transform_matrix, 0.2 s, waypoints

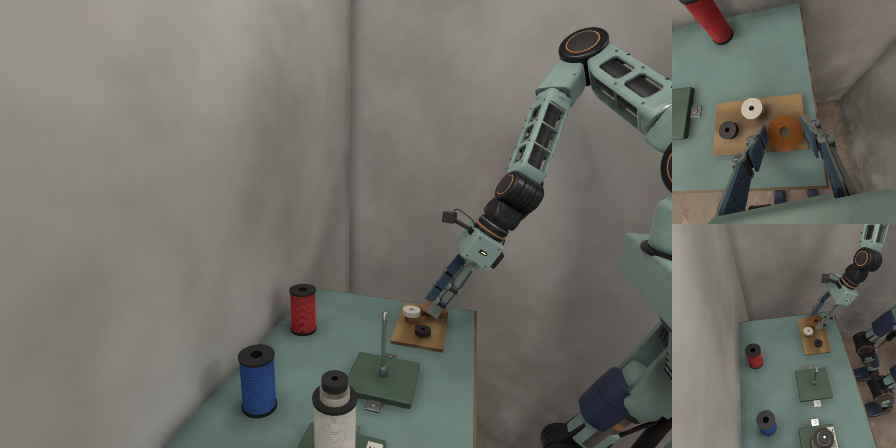R 442 -43 40, 50 8 -86, 16 -99 0, 56. Camera 388 787 437, 31 -91 -27, -95 -32 0
matrix: 0.850 0.159 0.503 0.442 0.139 -0.987 0.078 -0.043 0.509 0.003 -0.861 0.040; gripper: 0.056

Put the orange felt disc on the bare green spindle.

matrix: 0.850 0.159 0.502 0.442 0.135 -0.987 0.084 -0.043 0.509 -0.004 -0.861 0.040; gripper: 0.045
